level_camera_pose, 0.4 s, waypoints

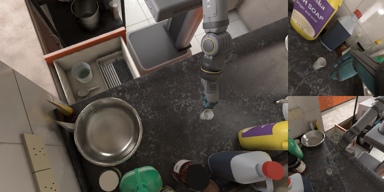R 244 632 159, 1 100 -9, 8 -9 -99, 10, tips 12 23 105, 13 55 106, 5 37 62. Camera 950, 5 96 27, 100 -5 0
R561658290501600491508491401010t500500500i500500500m500500500

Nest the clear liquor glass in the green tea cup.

R569664287501599490512490401009
